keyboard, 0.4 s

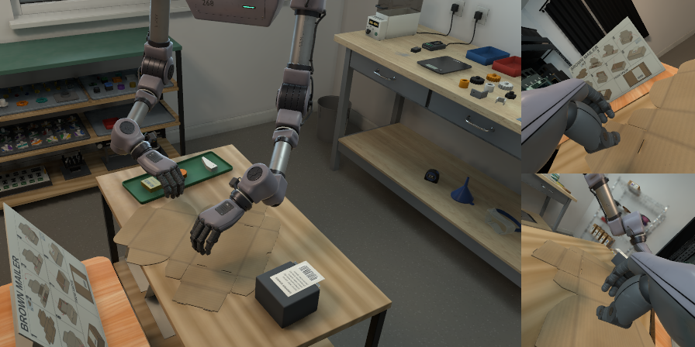R -220 873 1231, 29 94 -18, 79 -34 -51, 24, tips 15 27 124, 22 66 125, 5 67 125, -13 67 122, -32 68 109. L -109 873 995, -27 94 -21, 75 34 57, 24, tips 15 -28 125, 22 -66 125, 5 -66 125, -13 -67 122, -32 -68 109. Base. Camera 1742, 2 54 84, 100 -4 0

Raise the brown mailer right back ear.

R> x1 B 18 105 -14.8
